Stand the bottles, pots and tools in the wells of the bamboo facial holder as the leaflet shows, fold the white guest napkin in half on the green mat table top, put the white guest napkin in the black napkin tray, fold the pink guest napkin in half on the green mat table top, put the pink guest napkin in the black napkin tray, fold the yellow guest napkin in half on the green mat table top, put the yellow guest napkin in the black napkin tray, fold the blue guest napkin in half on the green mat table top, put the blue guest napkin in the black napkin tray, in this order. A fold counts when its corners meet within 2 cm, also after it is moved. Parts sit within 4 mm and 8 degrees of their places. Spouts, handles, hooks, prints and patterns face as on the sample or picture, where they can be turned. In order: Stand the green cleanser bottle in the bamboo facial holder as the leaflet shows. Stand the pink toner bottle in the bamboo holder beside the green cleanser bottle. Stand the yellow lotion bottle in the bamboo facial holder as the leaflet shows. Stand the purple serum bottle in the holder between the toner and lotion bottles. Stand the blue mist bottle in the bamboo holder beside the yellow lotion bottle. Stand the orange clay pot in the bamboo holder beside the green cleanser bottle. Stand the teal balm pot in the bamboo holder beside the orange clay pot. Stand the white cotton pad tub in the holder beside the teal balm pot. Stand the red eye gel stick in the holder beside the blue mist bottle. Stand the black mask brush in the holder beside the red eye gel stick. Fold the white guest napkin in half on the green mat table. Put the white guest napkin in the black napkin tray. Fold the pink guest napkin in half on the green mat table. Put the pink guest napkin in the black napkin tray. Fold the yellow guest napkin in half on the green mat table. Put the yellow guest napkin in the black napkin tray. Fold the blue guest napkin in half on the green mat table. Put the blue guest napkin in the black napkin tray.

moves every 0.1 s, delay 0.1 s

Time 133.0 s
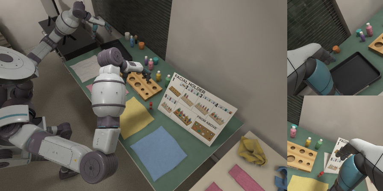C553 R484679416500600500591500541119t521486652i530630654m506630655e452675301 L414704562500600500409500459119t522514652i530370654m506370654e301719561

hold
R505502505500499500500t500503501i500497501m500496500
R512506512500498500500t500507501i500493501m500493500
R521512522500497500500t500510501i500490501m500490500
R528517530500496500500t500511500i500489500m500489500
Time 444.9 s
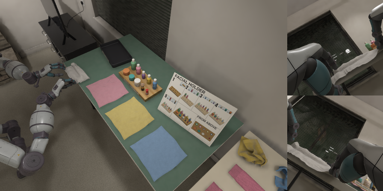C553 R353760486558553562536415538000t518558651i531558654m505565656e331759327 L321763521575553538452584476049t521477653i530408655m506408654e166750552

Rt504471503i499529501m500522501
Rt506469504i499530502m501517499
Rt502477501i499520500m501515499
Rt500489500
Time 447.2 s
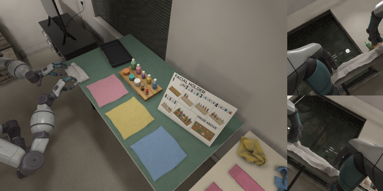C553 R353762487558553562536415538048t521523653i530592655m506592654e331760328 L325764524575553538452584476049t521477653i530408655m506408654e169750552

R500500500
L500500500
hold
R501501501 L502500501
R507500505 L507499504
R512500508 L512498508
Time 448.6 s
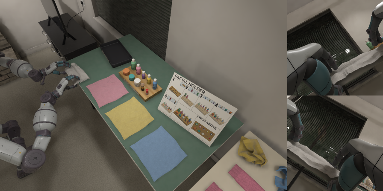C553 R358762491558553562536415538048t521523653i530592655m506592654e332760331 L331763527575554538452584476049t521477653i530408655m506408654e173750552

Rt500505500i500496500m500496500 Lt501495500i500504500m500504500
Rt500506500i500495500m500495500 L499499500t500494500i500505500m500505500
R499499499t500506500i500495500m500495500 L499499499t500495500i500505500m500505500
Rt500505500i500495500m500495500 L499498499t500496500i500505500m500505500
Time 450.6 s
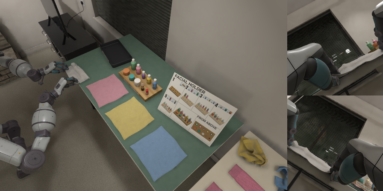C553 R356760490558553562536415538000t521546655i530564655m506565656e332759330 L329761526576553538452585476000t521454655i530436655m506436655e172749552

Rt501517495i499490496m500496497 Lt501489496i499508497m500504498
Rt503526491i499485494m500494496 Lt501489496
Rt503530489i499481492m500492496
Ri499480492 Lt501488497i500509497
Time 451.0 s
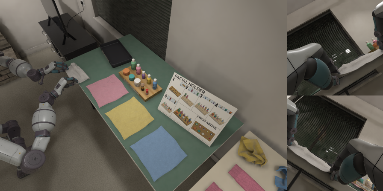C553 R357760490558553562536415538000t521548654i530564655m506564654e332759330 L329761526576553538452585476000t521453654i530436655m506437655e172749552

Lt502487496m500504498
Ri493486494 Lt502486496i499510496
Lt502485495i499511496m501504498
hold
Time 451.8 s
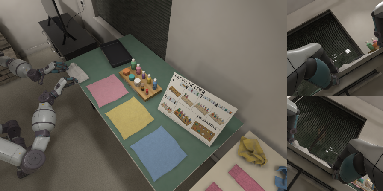C553 R356760490558553562536415538000t517552653i528562655m505564654e332759330 L329761526576553538452585476000t520452654i530436655m506437655e172749552

Lt503481493i499515494
R501496500 L500496501t503480493i499516494
R502487501498500502500 L501487502499500503500t503479493
R503475501496500504500e515480505 L502474503497500505500t503479492i499517493m501507496e506481510
R504463501494500506500e521471508 L503463503496500507500t504477491e510472514
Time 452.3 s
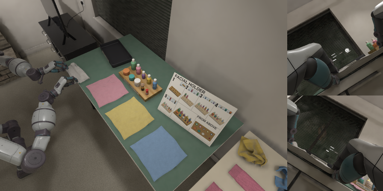C553 R357755490557556561538417540000t517552653i528562655m505565655e335756331 L329757526574557537449582475000t520451654i529436655m505438655e173746554

R504458501492500507500e523467510 L503457503495500509500i500517493e512468515
R504456502491500507500e523465513 L503456503495500510500t504476491i500519492e514465515
R504456502491500507500e522464514 L503456503495500510500m501508496e515464514
R504455502491500508500m502492496e521463516 L503456503495500511500t503475490i498520492e516464512
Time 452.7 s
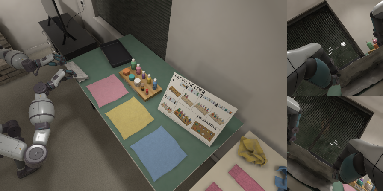C553 R358741491552565555545424548000t517552653i528563655m505565655e341747335 L330742527567566533441575470000t520450653i531436655m505438654e177736559

R504456502491500508500e519463517 L503455503494500511500t504475490e516464511
R504456502491500508500e518464518 L503455502494500510500e517463510
R503457501491500508500e516464519 L501456502495500510500e517463508
R501456500491501508500e515464519 L500456500495500511500e517464507
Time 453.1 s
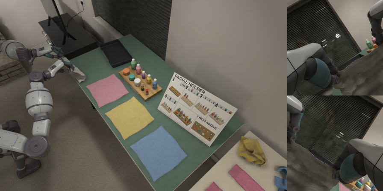C553 R359724492544577547553436556000t517552653i528563655m506565655e349733341 L331725528557577528431563465000t520450653i531436655m505438654e183722563

R498456498491501508500e513463520 L498456499494500511500e517464505
R496457496490500508500 L495457496494500511500e517464504
R494458495490500508500 L493459495494500511500
R494462494491500508500 L493462495495500511500
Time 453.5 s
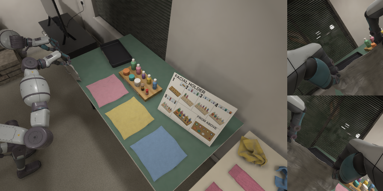C553 R357705490534587535560451564000t517552653i528563655m506566655e356715351 L329707526543588521422548460000t520450653i531436655m505438654e192705565

R494469495493500507500 L494469496496500509500
R497476496494500505500 L496476497497500507500
R498485498496500503500 L497485498498500504500
L499493500499500502500
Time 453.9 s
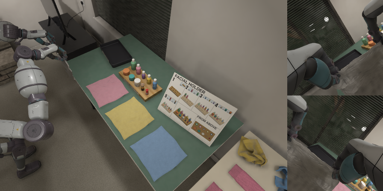C553 R354695489527592528563461567000t517552653i528563655m506566655e357707356 L327697524534592517417538459000t520450653i531436655m505438654e196698565

hold
hold
R501500499
hold
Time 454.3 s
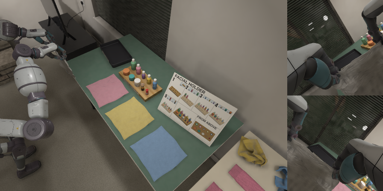C553 R354695489526592528563462567000t517552653i528563655m506566655e357707357 L327697524533593517417537459000t520450653i531436655m505438654e197697565

hold
hold
hold
hold
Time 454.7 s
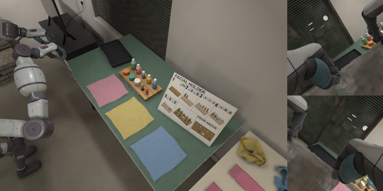C553 R354695488526592528563462567000t517552653i528563655m506566655e357707357 L327697524533593517417537459000t520450653i531436655m505438654e197697565

hold
hold
hold
R498510498e499502495 L498509498
R495520496e498507491 L495519496
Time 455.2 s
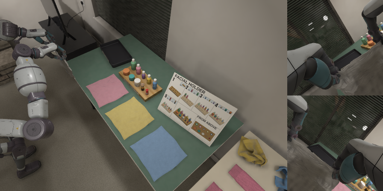C553 R354695488527592528563462567000t517552653i528563655m506566655e357707357 L327697524534593517417537459000t520450653i531436655m505438654e197697565

R494532495e497515488 L494532495
R494539496e496520488 L495539495e490516500
R499544500e496522489 L500543499e491518499
R506541505e495520493 L506540505e495518499
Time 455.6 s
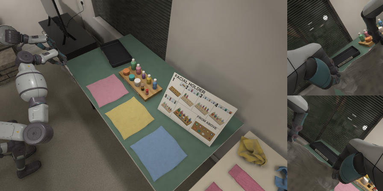C553 R352710487527592528563461567000t517552653i528563655m506566655e356714351 L325712523534593517417538459000t520450653i531436655m505438654e192704565

R517532513499500501500e497515501 L517532514499500501500e504515497
R527522521499500502500e498509509 L527522521499500502500e512509497
R533515525499500502500e500504515 L533515525499500502500e517505496
R534515525498500501500 L534515526499500502500e519505496
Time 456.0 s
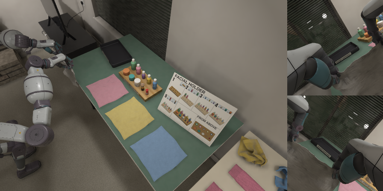C553 R361721494525593526564464568000t517553653i528563655m506566655e355719354 L334722529531594516416535458000t520450653i531436655m505438654e196708564

R533515525498500501500 L533515526e518505496
R532517525499500501500 L531517525499500501500
R531521523499500502500 L530521524499500502500
R530524522499500502500 L530524524499500502500
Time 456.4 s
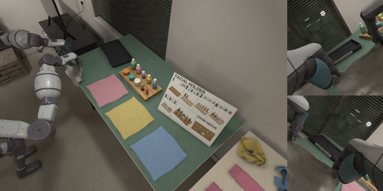C553 R373727503523594524565467569000t517553653i528563655m506566655e355720360 L346728538529595514415532458000t520450653i531436655m505438654e202710563

R529526522499500501500 L529526522499500502500
R528528521498500501500e498506517 L527528522499499502500e518507494
R526529520498500501500e498505516 L526529521e518507493
R525530518499500501500e497506516 L525530519500500501500e517509493
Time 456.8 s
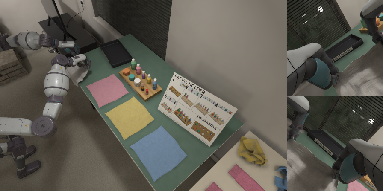C553 R384738511520596521566471570000t517553653i528563655m506566655e354723367 L357740547525596513414528457000t520450653i531436655m505438654e210714560

R522529516499500501500 L521530517499500501500e515510493
R519528513499500501500 L518528514499500501500
R515522510 L514522512500500501500
R510516507500500500500 L510516508
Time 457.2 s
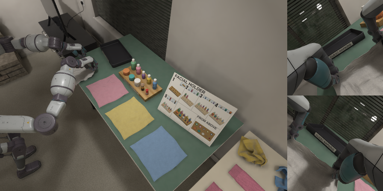C553 R392750517518596519566473570000t517553653i528563655m506566655e353726373 L366752553523597511414526456000t520450653i531436655m505438654e216717557

R506508504 L505507505
hold
L500499501500500500500
hold
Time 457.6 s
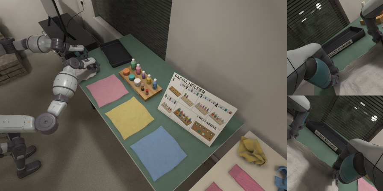C553 R394753519518596520566473570000t517553653i528563655m506566655e352728375 L368754554523597512414526457000t520450653i531436655m505438654e218719556

L500500500
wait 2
R505499503 L504500504
R509499507 L509499507
R509496508 L510496507
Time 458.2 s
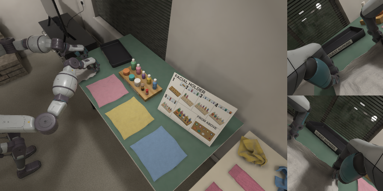C553 R395753519519596520566473570000t517553653i528563655m506566655e352728376 L368754555523597512414526457000t520450653i531436655m505438654e219719556

R505492504 L505492503
R496486496 L495486496
R487482490 L487481491
R482481487e504492487 L483481488e487491507
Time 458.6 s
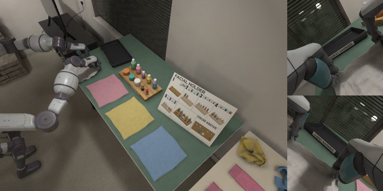C553 R397750521518596520566473570000t517553653i528563655m506566655e352726378 L370752556523597511414525457000t520450653i531436655m505438654e221718555

R482483486 L482483486e487491507
R481487486 L481487485500500500500e486494506
R480490485 L480490485e485497506
R479493484500500500500 L479493484500500499500e484499505
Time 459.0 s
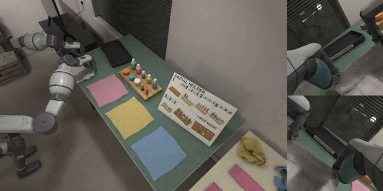C553 R389743515519596520566473570000t517553653i528563655m506566655e353724372 L363745550523596512414526457000t520450653i531436655m505438654e215715558

R478497483500500499500 L478497483
R478501483501500499500 L479501483501500499500
R478506484 L479506484
R481509485 L481509485
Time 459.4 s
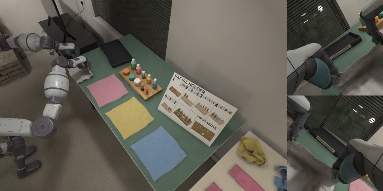C553 R380741509520596521566471569000t517553653i528563655m506566655e353725365 L354743544525596513414528457000t520450653i531436655m505438654e208716560

R484509487500499500500 L483509488500500500500
R487508490 L487509490e490502502
R491505493500500500500 L491506493
R495503496 L495502496
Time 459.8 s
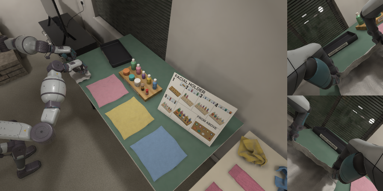C553 R373745503521595522565470570000t517553653i528563655m506566655e352729359 L346747538526596513415529457000t520450653i531436655m505438654e202718561

L498501499500500500500
R500500500
hold
hold
hold
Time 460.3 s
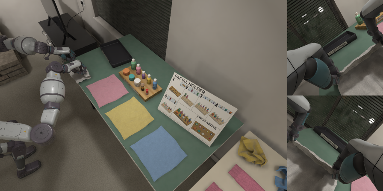C553 R372746502521595522566470569000t517553653i528563655m506566655e352729359 L346747538526596513415529457000t520450653i531436655m505438654e201718561

R497502497502500498500 L498502498502500497500
R494505495505500495500e498507486 L494504496504500494500
R490508491509500492500e495513478 L489508493505500490500
R488508489511500490500 L487509492507500487500
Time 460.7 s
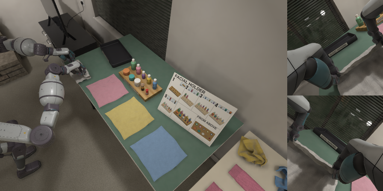C553 R370747501527592528564462567000t517552653i528563655m506566655e351731354 L344748536533593517417537458000t520450653i531436655m505438654e197722561

R486510488512500489500 L487510492508500486500
R486511489512500489500 L487511492508500486500
R487512490512499489500 L487512492507500486500e475524494
R488512490512499489500 L488513492507500485500e477524493
